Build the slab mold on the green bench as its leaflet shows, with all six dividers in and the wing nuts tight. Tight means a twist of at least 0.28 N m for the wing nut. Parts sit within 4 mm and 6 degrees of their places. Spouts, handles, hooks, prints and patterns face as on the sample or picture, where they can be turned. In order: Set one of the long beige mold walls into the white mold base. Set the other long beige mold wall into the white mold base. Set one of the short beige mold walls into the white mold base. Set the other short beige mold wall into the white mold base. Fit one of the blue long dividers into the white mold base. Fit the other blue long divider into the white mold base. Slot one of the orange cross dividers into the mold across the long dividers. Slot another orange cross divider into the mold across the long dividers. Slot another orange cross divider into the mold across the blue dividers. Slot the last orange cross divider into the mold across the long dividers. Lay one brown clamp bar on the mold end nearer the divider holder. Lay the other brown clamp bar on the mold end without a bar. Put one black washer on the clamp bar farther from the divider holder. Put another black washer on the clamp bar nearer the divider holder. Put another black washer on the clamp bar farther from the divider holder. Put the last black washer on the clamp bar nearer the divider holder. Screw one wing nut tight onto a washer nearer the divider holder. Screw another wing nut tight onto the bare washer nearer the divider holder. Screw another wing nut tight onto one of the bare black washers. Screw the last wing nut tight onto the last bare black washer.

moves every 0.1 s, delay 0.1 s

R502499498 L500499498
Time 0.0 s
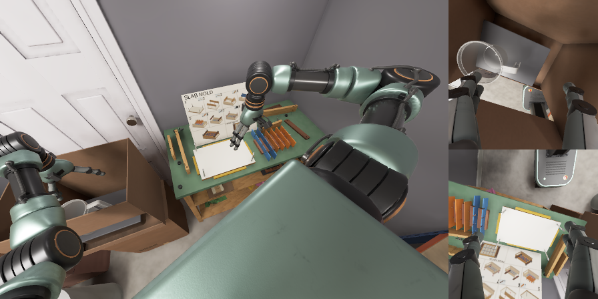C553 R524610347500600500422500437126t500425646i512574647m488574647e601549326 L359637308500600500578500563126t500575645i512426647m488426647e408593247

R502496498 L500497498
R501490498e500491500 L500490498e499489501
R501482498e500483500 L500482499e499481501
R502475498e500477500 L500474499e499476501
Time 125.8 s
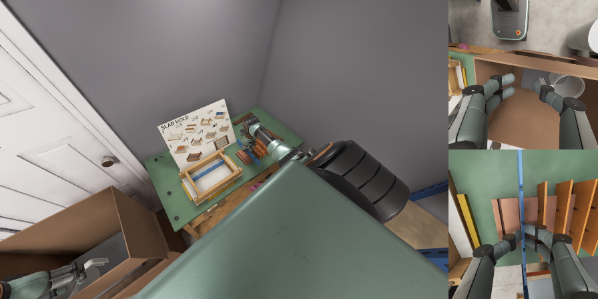C553 R538689389507600505582491557000t500492645i512508646m488507646e564613314 L395635235511599508424513436028t500523645i512478646m488478646e399594153

R492447493500493500500
R483453485500487500500
R469469476500478500500
R460485469499471500500
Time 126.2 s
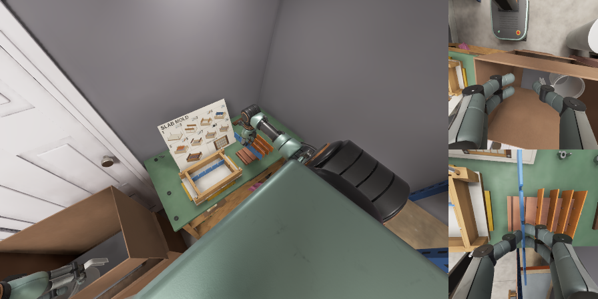C553 R533669385507600507574490567000t500492645i512508646m488507646e572610314 L395635235510599508424513436028t500523645i512478646m488478646e398594153

R455496465499468500500
R454498464500466500500
R454499464500466500500
R455499465500466500500
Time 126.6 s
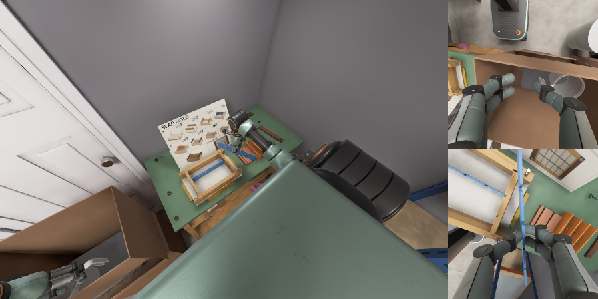C553 R515667372503600509536491593000t500492645i512508646m488507646e565617307 L395635235511599508424513436028t500523645i512478646m488478646e399594153

R454500464500466500500
R454500464500466500500
R454499464500466500500
R457501466500466500500
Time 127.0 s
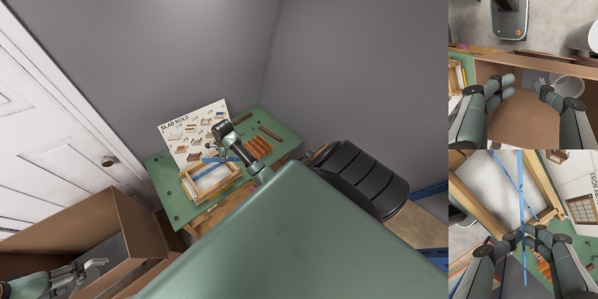C553 R496667357499600510489490599000t500492645i512508646m488507646e549626295 L395635235510599508424513436028t500523645i512478646m488478646e399594153

R470511470500468500500
R485522475499470500500
R498526484499478501500
R503522492500487501500
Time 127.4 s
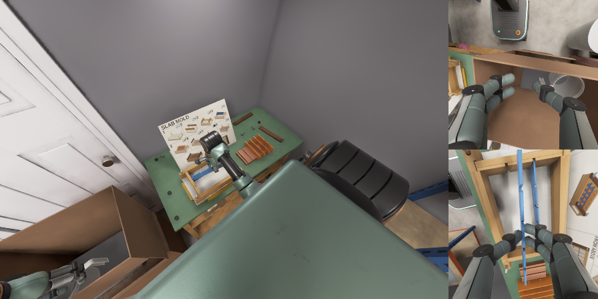C553 R485673346495600508447491585000t500492645i512508646m488507646e538629282 L395635235511599508424514436028t500523645i512478646m488478646e399594154

R504513498500495500500
R502505499500498500500
hold
hold
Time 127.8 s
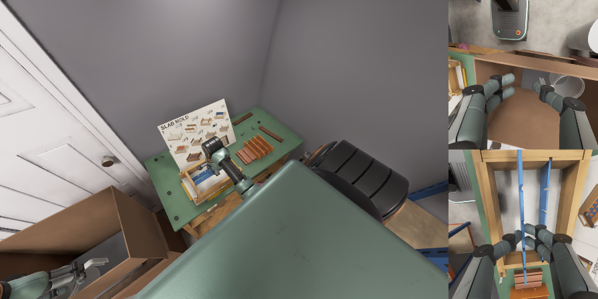C553 R485678345494600508441491580000t500492645i512508646m488507646e538629279 L395635235511599508424513436028t500523645i512478646m488478646e399594153

hold
R501500500
R501502500
R501504500
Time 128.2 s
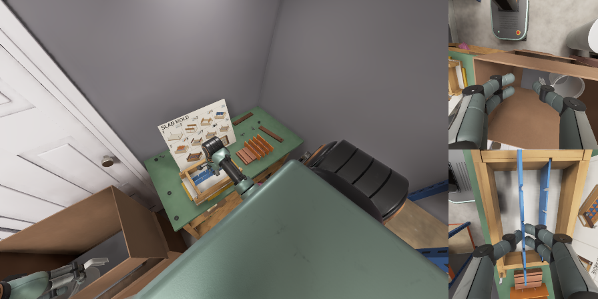C553 R485678345494600508441491580000t500492645i512508646m488507646e539629279 L395635235511599508424513436028t500523645i512478646m488478646e399594153

R501505499
R501505499
R501504500
R501502500
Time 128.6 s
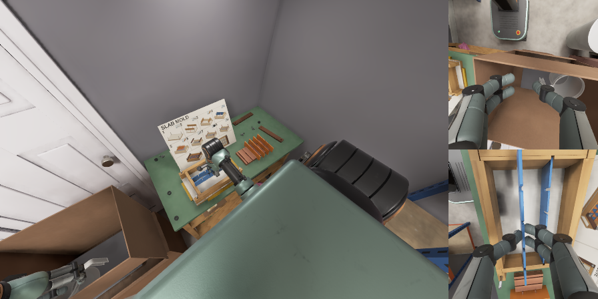C553 R485680345494600508441491580000t500492645i512508646m488507646e539629279 L395635235511599508424513436028t500523645i512478646m488478646e399594153

hold
hold
R501506499
R501512500
R502517500
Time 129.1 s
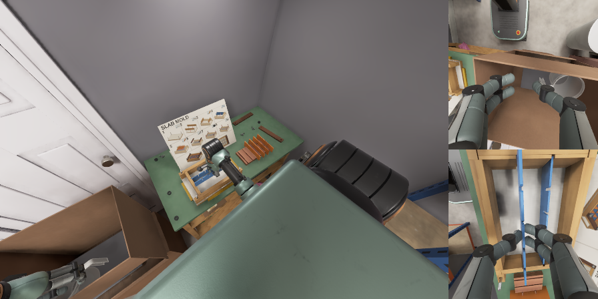C553 R485681345494600508441490580000t500492645i512508646m488507646e538629279 L395635235511599508424513436028t500523645i512478646m488478646e399594153

R501516500501500500500
R501516499
R501515499
R502511500
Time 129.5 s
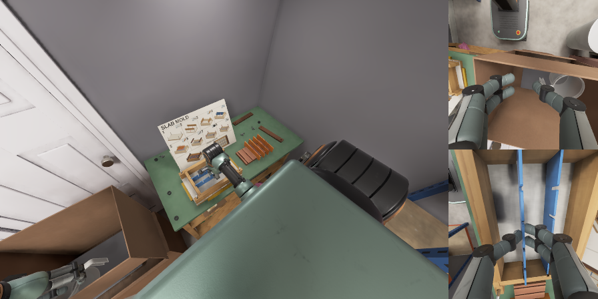C553 R485689345495600508441490580000t500492645i512508646m488507646e538629278 L395635235511599508424513436028t500523645i512478646m488478646e399594153

R501507500
R501503500
hold
hold
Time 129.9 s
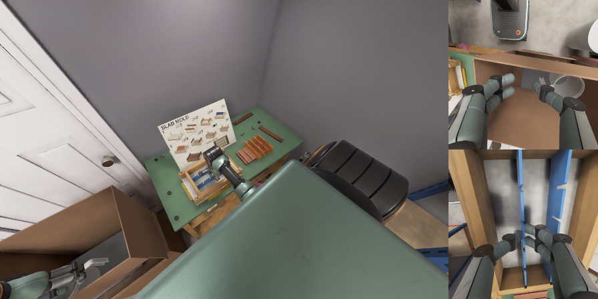C553 R485692345495600508441490580000t500492645i512508646m488507646e538629278 L395635235511599508424513436028t500523645i512478646m488478646e399594153

Rt500507497i500495498m500494497
R501499500t500499500i500499500m500499500
R501498500t500498500i500501500m500502500
R501496500t500497500i500503500m500503500
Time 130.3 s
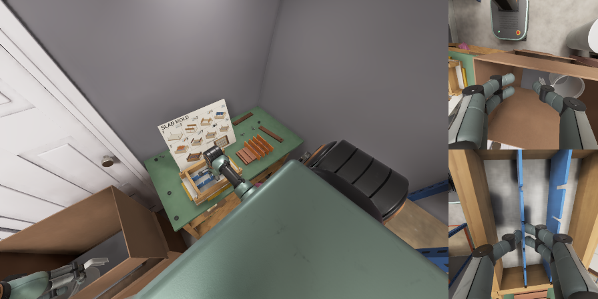C553 R485692345495600508441490580001t500490645i512508646m488508647e538629279 L395635235511599508424513436028t500523645i512478646m488478646e399594153

R501487500t500497500i500504500m500504500
R504476501500502500500t500495500i500506500m500506500
R514471509500510500500
R526473519500518500500
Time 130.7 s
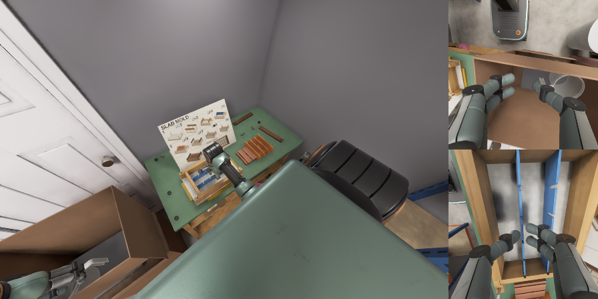C553 R486686345495600508443490582010t500486645i512513646m488513646e539629279 L395635235511599508424513436028t500523645i512478646m488478646e399594153

R536483529500526500500t500498500m500502500
R542495534499530501500
R545501536499533501500
R545501536500533500500
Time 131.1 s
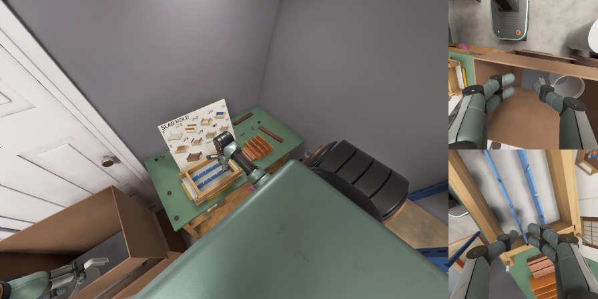C553 R500680357498600509477491597014t500484645i512515646m488515646e550627289 L395635235511599508424513436028t500523645i512478646m488478646e399594153

R545501536500533500500
R544501535500532500500
R545501536500533500500
R544501535500533500500
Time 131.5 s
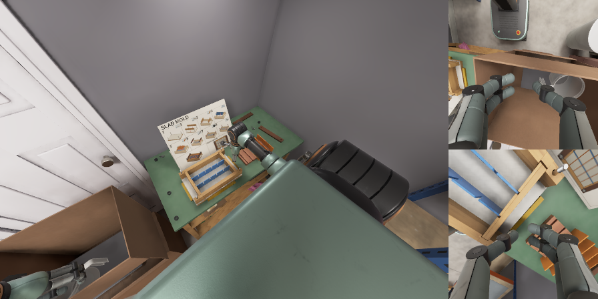C553 R518681372502600509523491597015t500483645i512515646m488515646e563621301 L395635235511599508424513436028t500523645i512478646m488478646e399594153

R544501535500533500500
R544500535501533500500
R542500533501531500500
R539501530500528500500
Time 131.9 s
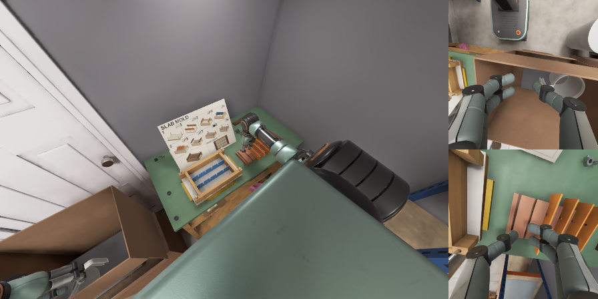C553 R536682386506600507565491576015t500483645i512515646m488515646e569613311 L395635235511599508424513436028t500523645i512478646m488478646e398594153

R527505521500520500500
R515508511500511500500
R507506504501505499500
hold
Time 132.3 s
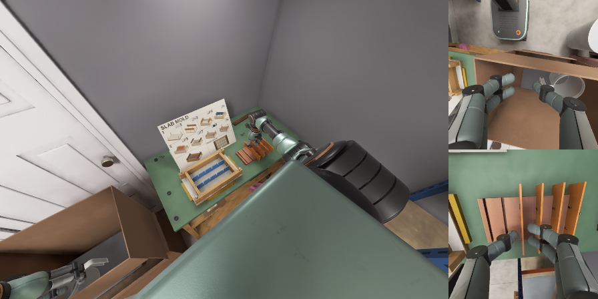C553 R546685394507600504582492557015t500484645i512515646m488515646e568609318 L395635235510599508424513436028t500523645i512478646m488478646e398594153

hold
hold
hold
hold
R500507499
